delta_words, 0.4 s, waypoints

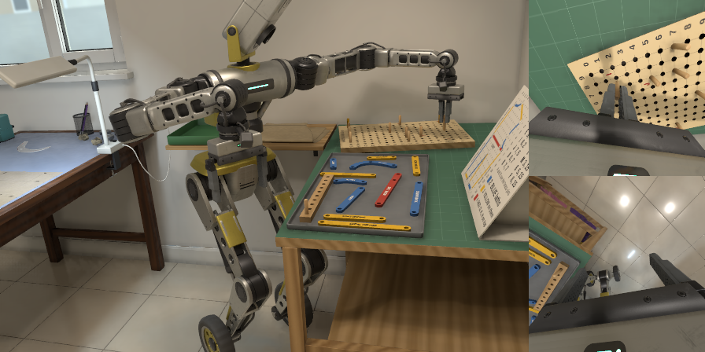R -89 401 1031, 0 100 0, -83 0 -56, 110. L 597 472 1727, 0 100 0, -78 0 63, 9. Base. Camera 564, -3 34 94, 100 9 0

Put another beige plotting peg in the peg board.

R right 0 L down 13 tipaway 0 close 9 B500500500
